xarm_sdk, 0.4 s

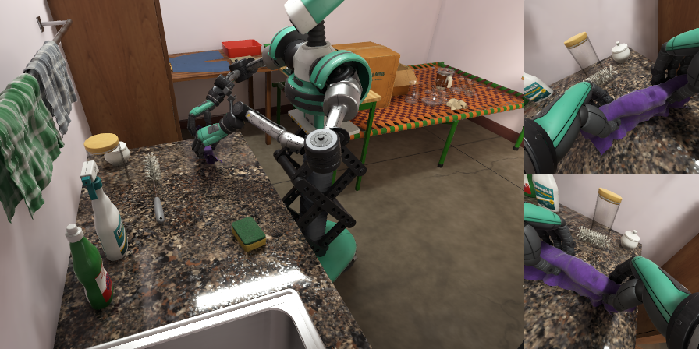R 471 -54 208, 14 31 -94, 99 5 16, 16, tips 14 28 125, 21 61 127, 3 57 127, -12 50 122, -28 52 110. L 474 62 206, 15 -31 -94, -99 2 -16, 18, tips 16 -29 124, 21 -60 124, 4 -63 125, -13 -60 122, -28 -62 110. Base. Camera 606 1126 826, -26 -78 -57, -95 32 -1
right.set_servo_cartesian([471.4, -54.3, 207.6, 170.3, -17.6, 96.0])
right.set_gripper_position(145)
right.move_thumb(14.2, 28.0, 124.8)
right.move_index(21.0, 61.4, 126.6)
right.move_middle(3.5, 57.4, 126.7)
right.move_ring(-12.4, 50.0, 121.9)
right.move_little(-27.6, 52.5, 109.5)
left.set_servo_cartesian([474.0, 62.3, 206.3, -170.0, -17.7, -94.4])
left.set_gripper_position(158)
left.move_thumb(15.8, -28.6, 123.8)
left.move_index(21.3, -60.2, 124.1)
left.move_middle(3.6, -62.6, 124.7)
left.move_ring(-13.2, -60.2, 121.9)
left.move_little(-28.3, -62.3, 110.0)
base.move(0.0, 0.0, 0.0)

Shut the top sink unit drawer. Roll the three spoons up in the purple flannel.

right.set_servo_cartesian([474.2, -54.2, 208.0, 170.1, -17.4, 96.0])
right.set_gripper_position(14)
right.move_thumb(16.6, 45.2, 120.2)
right.move_index(20.2, 50.3, 123.2)
right.move_middle(4.7, 50.3, 123.8)
right.move_ring(-12.4, 49.8, 121.8)
right.move_little(-27.6, 52.6, 109.5)
left.set_servo_cartesian([478.4, 63.0, 208.0, -169.3, -17.3, -94.1])
left.set_gripper_position(26)
left.move_thumb(15.7, -40.4, 120.9)
left.move_index(21.0, -57.2, 123.2)
left.move_middle(3.9, -60.3, 123.8)
left.move_ring(-13.0, -58.5, 121.3)
left.move_little(-27.1, -60.3, 109.7)
